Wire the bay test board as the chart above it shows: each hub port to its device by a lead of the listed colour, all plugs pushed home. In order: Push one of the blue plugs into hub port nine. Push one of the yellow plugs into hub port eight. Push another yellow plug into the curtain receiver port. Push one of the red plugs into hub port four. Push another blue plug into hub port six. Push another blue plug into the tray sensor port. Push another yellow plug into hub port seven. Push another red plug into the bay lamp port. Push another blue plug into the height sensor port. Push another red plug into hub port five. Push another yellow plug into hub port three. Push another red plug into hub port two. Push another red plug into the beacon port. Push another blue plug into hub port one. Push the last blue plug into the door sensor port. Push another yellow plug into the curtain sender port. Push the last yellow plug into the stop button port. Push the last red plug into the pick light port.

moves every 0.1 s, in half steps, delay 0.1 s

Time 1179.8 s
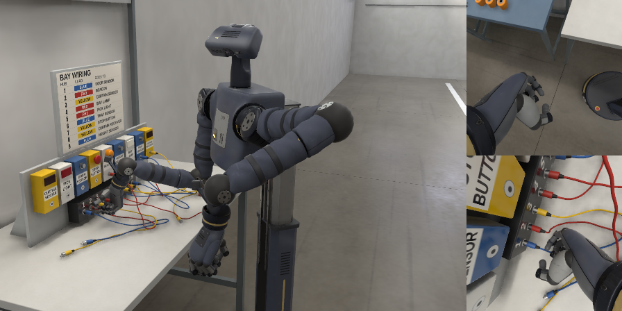C517 R373683665432558455516571569012t517529606i517567608m506544574r490540566l478540559e470662701 L493648505538584538574447542010t517471607i517435608m507457574r490460566l479461559e561559518

R527486451532470495500i500498500l501499501e475496496
R523496444539464496500e469494494
R520504443540460497500e465494493
R517508443542458498500e465492490
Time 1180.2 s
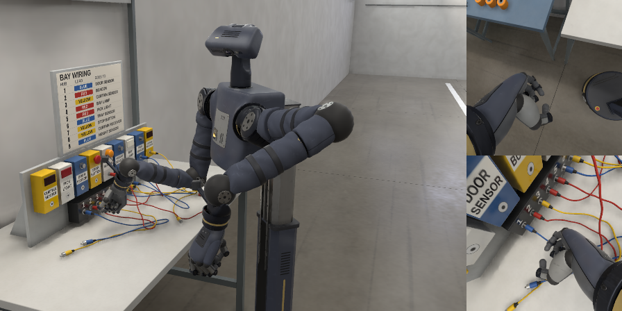C517 R379681654445572457499551586010t517529606i517566608m506544574r490540566l479539560e465661700 L493648504538584538574447542010t517471607i517435608m507457574r490460566l479461559e561559517

R514508446543458501500e463490489
R512508449542460502500
R508510452541462504500
R505512453538464505500
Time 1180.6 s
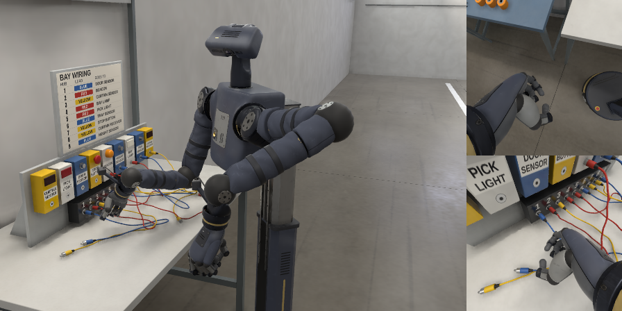C517 R383684642457585470467517593010t517529606i517566608m506544574r490540566l479539560e456658697 L493648504538584538574447542010t517471607i517435608m507457574r490460566l479461559e561559518

R504520463529470505500
R503526474519480503500
R500526487511490501500
R501522494504496502500
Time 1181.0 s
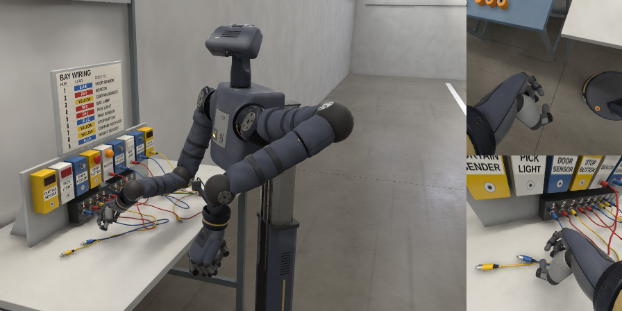C517 R383688636459588477453501588010t517529606i517566608m506544574r490540566l479539560e453657695 L493648504538584538574447542010t517471607i517435608m507457574r490460566l479461559e561559518

R501512498
R502504501
hold
hold
R490508497500498500500
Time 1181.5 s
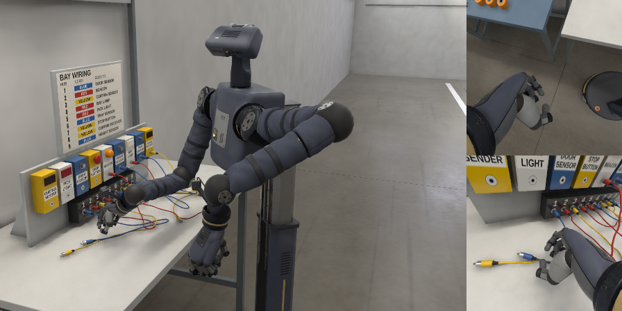C517 R383691636458588477452500588010t517529606i517566608m506544574r490540566l479539560e454658694 L493648504538584538574447542010t517471607i517435608m507457574r490460566l479461559e561559518

R478516490500494500500e484494496
R468526483500492500500e477492492
R462532482500490500500
R472534485
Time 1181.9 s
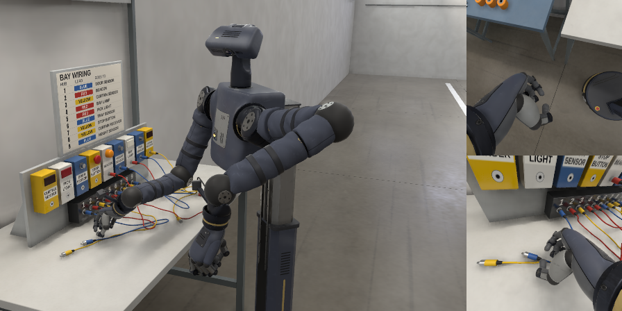C517 R379694633459588476449500586010t517529606i517566608m506544574r490540566l479539560e451657693 L493648505538584538574447542010t517471607i517435608m507457574r490460566l479461559e561559518

R482530490500496500500
R493524496
R497514501
R499508502
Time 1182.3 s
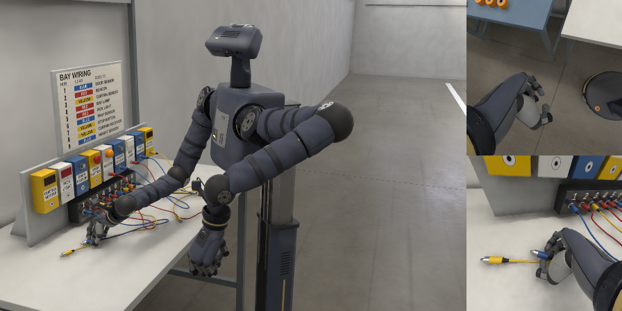C517 R375701631460588475446500584010t517530606i517566608m506544574r490540566l479539560e449656691 L493648504538584538574447542010t517471607i517435608m507457574r490460566l479461559e561559518

Rt500499501
R499506502
Rt500502502i501496500
Rt500503502i501495500
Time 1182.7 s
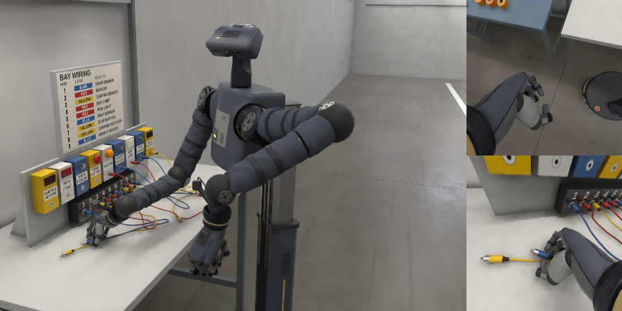C517 R375701631460588474445500584010t518530605i517566608m506544574r490540566l479539560e449656691 L493648504538584538574447542010t517471607i517435608m507457574r490460566l479461559e561559518

Rt500503501i501495500
Rt499502501i500495500
Rt499502501i500495500
Rt499498500i500499499
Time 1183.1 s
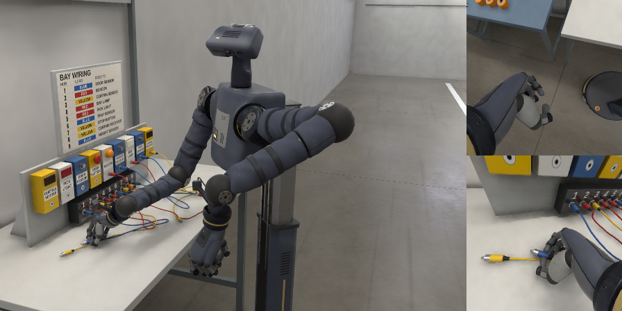C517 R375701630460588474445500584004t518533605i518560608m506544574r490540566l479539560e449656690 L494648504538584538574447542010t517471607i517435608m507457574r490460566l479461559e561559518

Rt500502500i501496498m500500499r500500499l500500499
Rt500505499i501494497m501500497r500500497l500500497
Rt500506499i501493497
Rm500500497r500500497l501500497
